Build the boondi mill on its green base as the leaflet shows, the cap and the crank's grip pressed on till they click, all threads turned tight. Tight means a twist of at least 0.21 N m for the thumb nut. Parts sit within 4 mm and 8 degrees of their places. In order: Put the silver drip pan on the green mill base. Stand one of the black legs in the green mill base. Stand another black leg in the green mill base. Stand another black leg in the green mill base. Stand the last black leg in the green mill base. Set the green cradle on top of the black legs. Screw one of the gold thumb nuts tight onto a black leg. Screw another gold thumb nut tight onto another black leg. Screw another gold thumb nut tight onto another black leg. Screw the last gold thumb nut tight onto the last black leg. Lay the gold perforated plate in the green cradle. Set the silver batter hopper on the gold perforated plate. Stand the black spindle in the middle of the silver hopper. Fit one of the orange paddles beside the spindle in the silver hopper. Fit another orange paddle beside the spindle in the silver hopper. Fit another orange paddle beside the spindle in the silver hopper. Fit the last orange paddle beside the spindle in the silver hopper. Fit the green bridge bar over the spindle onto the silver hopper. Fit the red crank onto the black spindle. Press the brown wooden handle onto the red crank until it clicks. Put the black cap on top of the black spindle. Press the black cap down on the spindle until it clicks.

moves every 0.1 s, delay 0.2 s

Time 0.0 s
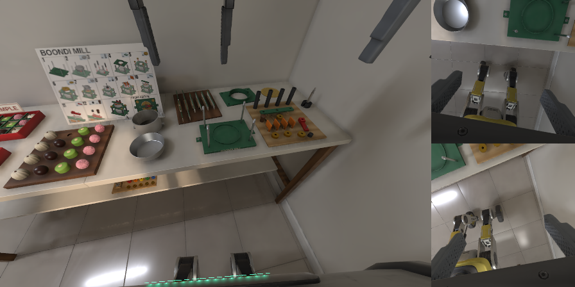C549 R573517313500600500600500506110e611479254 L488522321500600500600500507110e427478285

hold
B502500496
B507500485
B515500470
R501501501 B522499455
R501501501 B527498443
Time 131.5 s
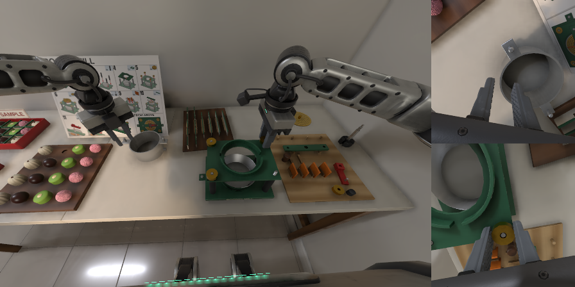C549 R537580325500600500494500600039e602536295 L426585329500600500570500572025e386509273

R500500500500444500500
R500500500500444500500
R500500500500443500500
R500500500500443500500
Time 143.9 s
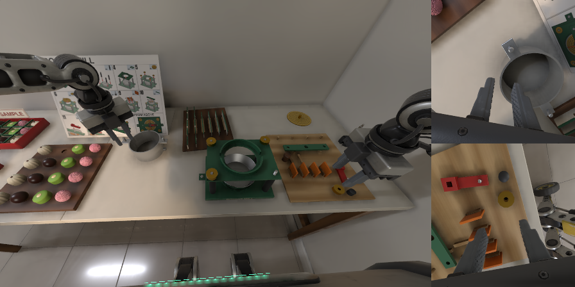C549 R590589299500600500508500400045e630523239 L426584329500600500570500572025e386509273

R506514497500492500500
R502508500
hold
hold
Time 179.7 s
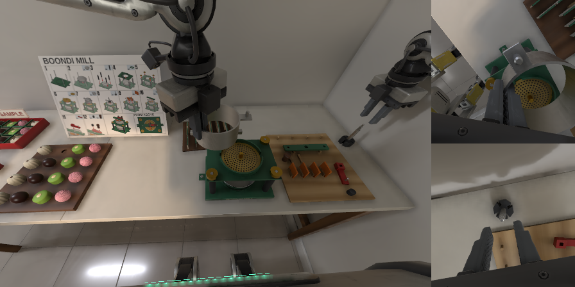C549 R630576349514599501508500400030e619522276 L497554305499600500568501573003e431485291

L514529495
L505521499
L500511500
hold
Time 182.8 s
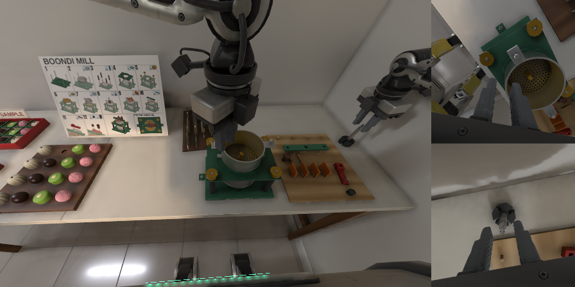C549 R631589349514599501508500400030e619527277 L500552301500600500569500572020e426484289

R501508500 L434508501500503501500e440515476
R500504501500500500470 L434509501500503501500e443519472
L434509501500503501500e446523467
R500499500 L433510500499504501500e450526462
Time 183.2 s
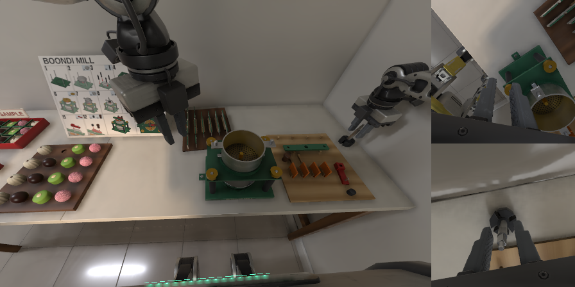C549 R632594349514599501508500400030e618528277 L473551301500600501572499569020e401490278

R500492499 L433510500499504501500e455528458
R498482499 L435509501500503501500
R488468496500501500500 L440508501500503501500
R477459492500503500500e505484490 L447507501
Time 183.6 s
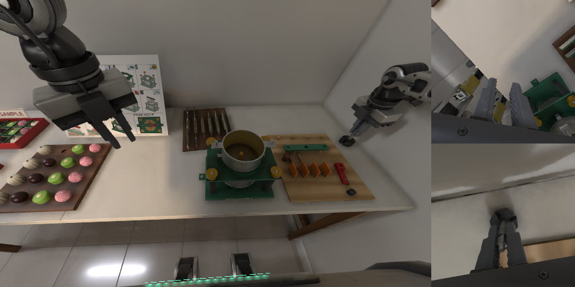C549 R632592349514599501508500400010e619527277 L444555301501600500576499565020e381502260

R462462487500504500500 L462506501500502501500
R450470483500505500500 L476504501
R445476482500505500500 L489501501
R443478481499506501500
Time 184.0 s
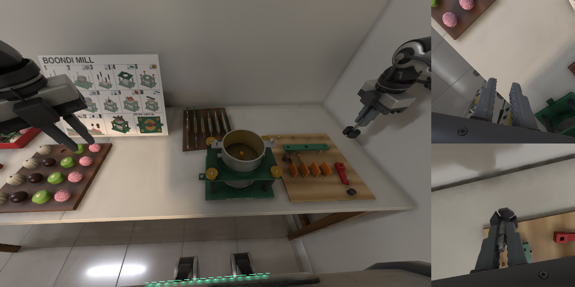C549 R620576344514599501504500400010e621521272 L425557301501600500578499563020e374510249

R442478481499506501500 L500500500
R442478481499506501500
R442478482500505501500
R442479482500505501500e488486517
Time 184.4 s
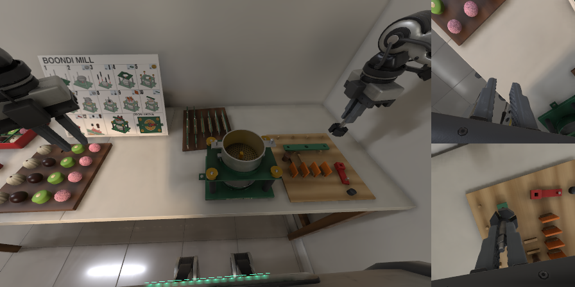C549 R595566336514599500495500400010e620519273 L423557301500600500578500563020e374511249

R442479481499506500500
R442478481499506500500
R441478481499505501500
R442478481500505501500e473476524
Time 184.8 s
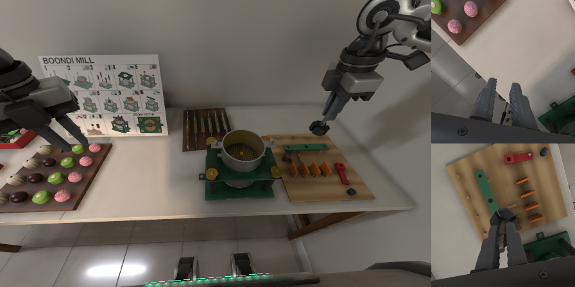C549 R571557328514599499487500401010e614513282 L423557301500600500578500563020e374511249

R442478481500506500500e469471523
R442478481500506500500e465467520
R442479482499506501500e460467518
R444482482499506501500e458472516
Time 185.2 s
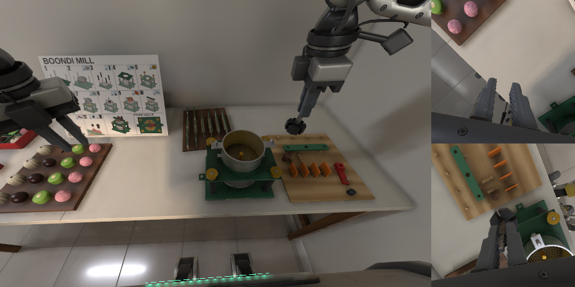C549 R546548320514599498479501402010e601502291 L423558301500600500578500563020e374511249

R449496484500505501500e461484516
R458513486500504500500e467495515
R473530491e479506514
R486539496500501501500e491514511
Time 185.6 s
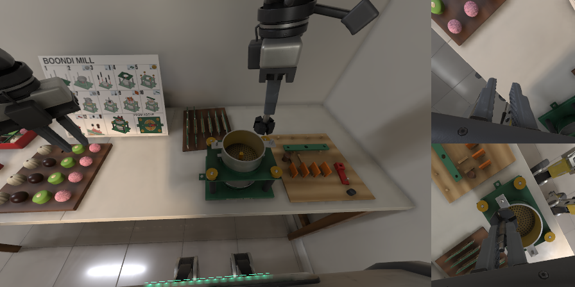C549 R523543312514599496471500404010e584494298 L423558301500600500578500563020e374511249

R495533499
R499521500
R500510500
hold
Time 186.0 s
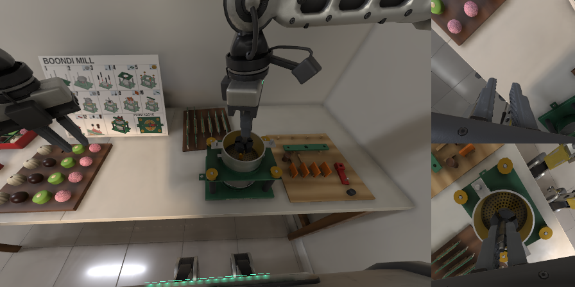C549 R517557310513599496470500405010e581499302 L423558301500600500578500563020e374511249

hold
hold
R500502501
R500504502
R500506501500500499500
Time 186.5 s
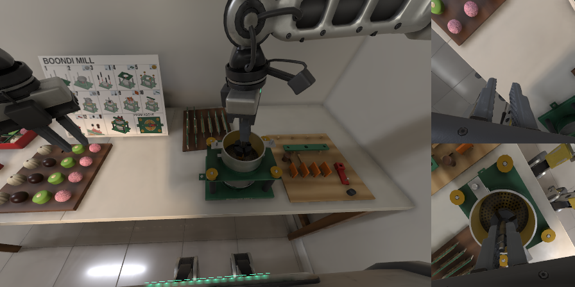C549 R517559310513599496470500405010e582499302 L423558301500600500578500563020e374511249

R500507500
R500507500
R500507500
R500507500
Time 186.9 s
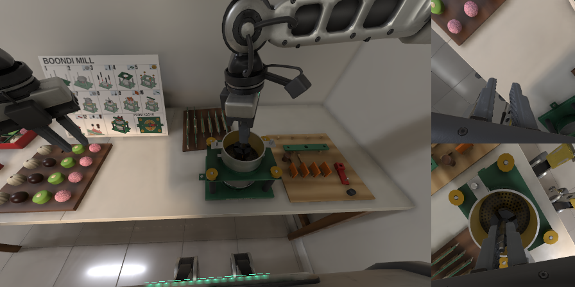C549 R518562311514599496470500405010e581501303 L423558301500600500578500563020e374511249

R500508500
R500508500
R500507500
R500504500
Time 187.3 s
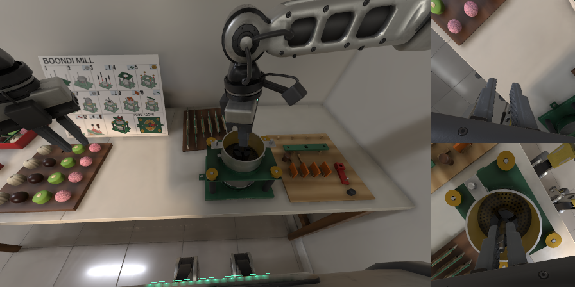C549 R518565311514599496470500405010e581502303 L423558301500600500578500563020e374511249

hold
hold
R500500500500500500515
hold
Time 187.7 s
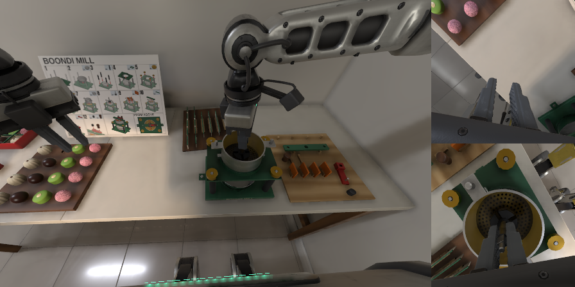C549 R518567311514599496470500405010e581503303 L423558301500600500578500563020e374511249

hold
hold
R500499500
R500491500
R500481500
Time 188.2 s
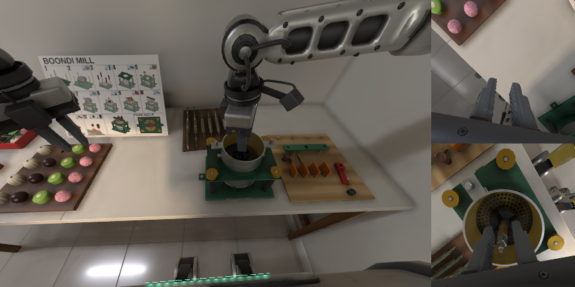C549 R518566311514599496470500405025e581503303 L423558301500600500578500563020e374511249

R500464500
R502451500500502500500
R508453500501506501500e508478486
R517466500502512501491
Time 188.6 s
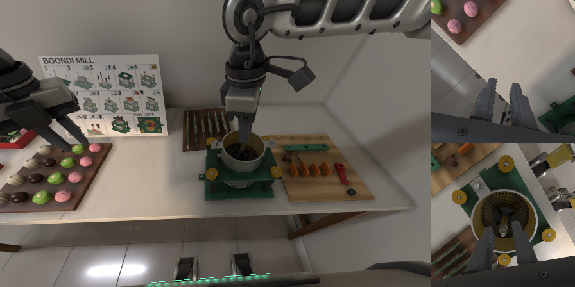C549 R518552311514599496469501405025e582497301 L423558301500600500578500563020e374511249

R528490500503521501500
R538514501504528502500
R545531501504533503500
R548539500504536503500
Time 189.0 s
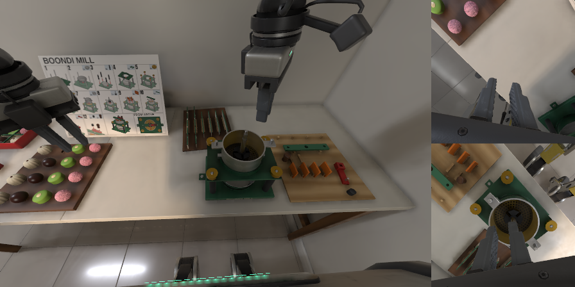C549 R529546311510599497443504418016e593495294 L423557301500600500578500563020e374511249

R548542499504537503500
R547543500503537503500e541526466
R545544500502535503500
R541545500502531503500
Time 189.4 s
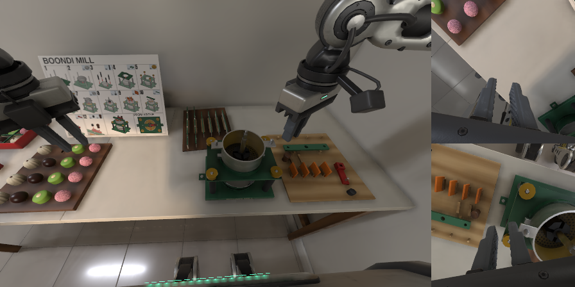C549 R550564311504600499408503460016e613506281 L423557301500600500578500563020e374511249

R530546500502522502500
R518544500501513501500
R508533500500506500500
R503520501500503500500
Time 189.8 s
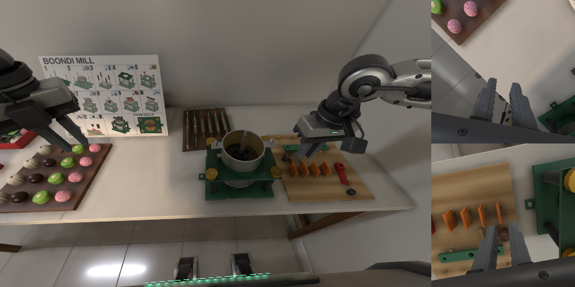C549 R563584311500600500400500494016e622517271 L423558301500600500578500563020e374511249

R500509501
R499503500
hold
hold
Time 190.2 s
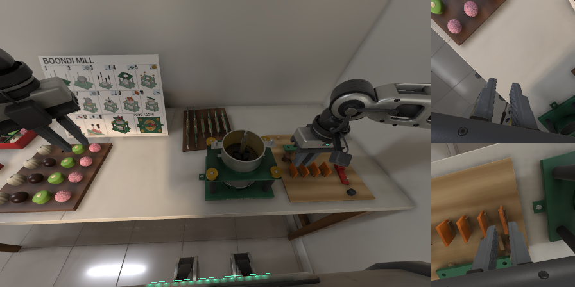C549 R564590311500600500400500497016e622519271 L423558301500600500578500563020e374511249

R500509500500499500500
R501519500
R501522500
R500519500e499502504
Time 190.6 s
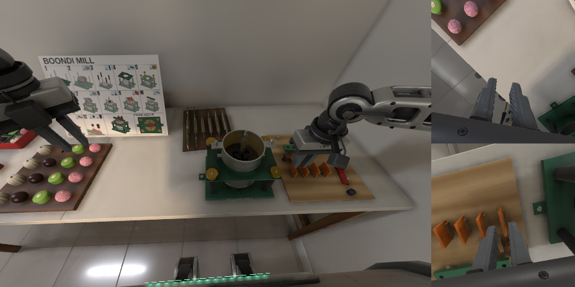C549 R564594311500600500400500496016e621520272 L423558301500600500578500563020e374511249

R500512500e497501504
R500506500500500500483e499500502
hold
hold
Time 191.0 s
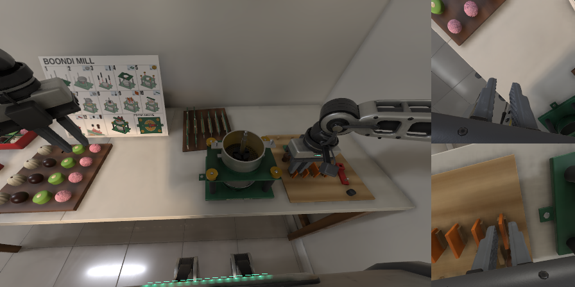C549 R564599311500600500400500496009e621521273 L423557301500600500578500563020e374511249

R500501500
R500499500
R500494500
R500487500
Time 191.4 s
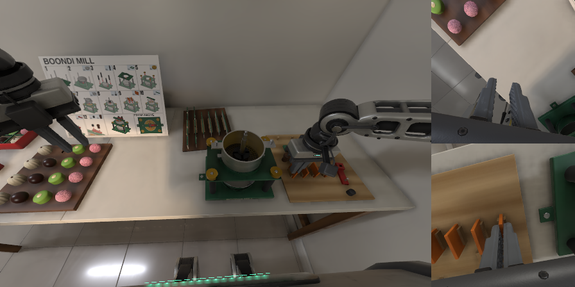C549 R564599311500600500400500496004e621521273 L423558301500600500578500563020e374511249

R500479500
R500471500
R498458500500498500500
R495447500500496500500
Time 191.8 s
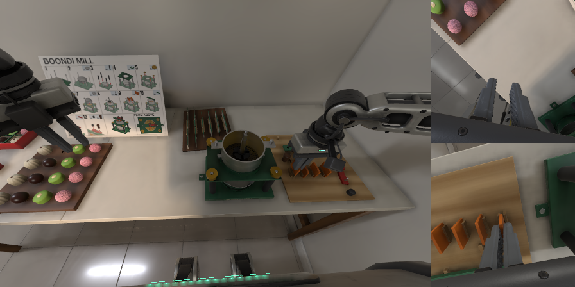C549 R564591311500600500400500496004e622519271 L423558301500600500578500563020e374511249

R486443500500488500500e494478505
R476444500500479499500
R464450500500469499500
R454458500499461500500
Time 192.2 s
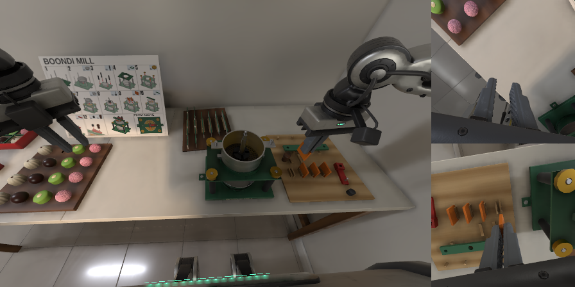C549 R558567311500600501402500478004e619511273 L423558301500600500578500563020e374511249

R450462500499457500500
R449463500500456500500e462472529
R449463499500456501500
R449464499500457501500
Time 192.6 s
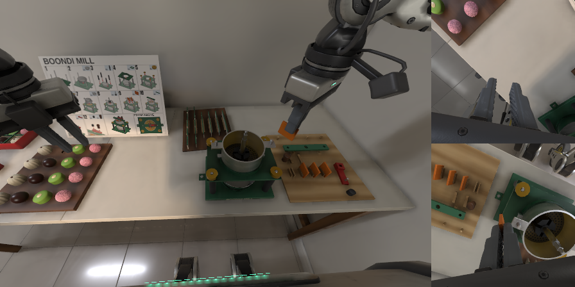C549 R537549311501600500433501426004e605499286 L423558301500600500578500563020e374511249

R453472500500461500500
R459483500500465500500
R470505500500473501500
R479527500500482501500e485509513
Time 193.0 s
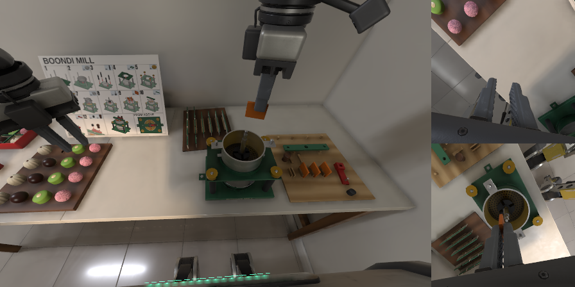C549 R517537310501600500486500401004e587492296 L423558301500600500578500563020e374511249

R489541500500490500500e493514511
R496544500500496500500e499516508
R500535500e501516506
R501521500e502510503
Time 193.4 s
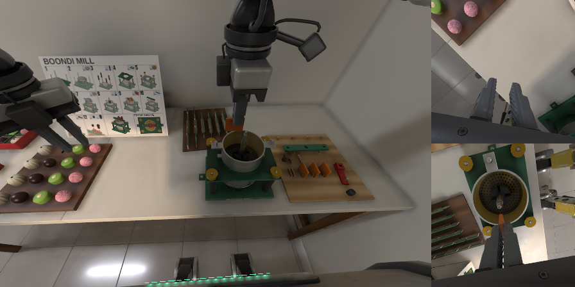C549 R511552310500600500504500400004e583498301 L423558301500600500578500563020e374511249

R500509500
hold
R500500500
hold
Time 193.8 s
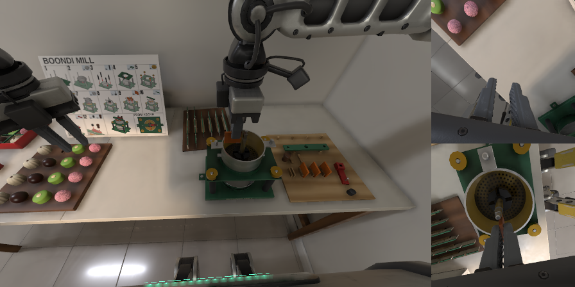C549 R511558310500600500504500400004e583500302 L423558301500600500578500563020e374511249

hold
R501504500
R501510500
R499516500
R498518500
R498516500
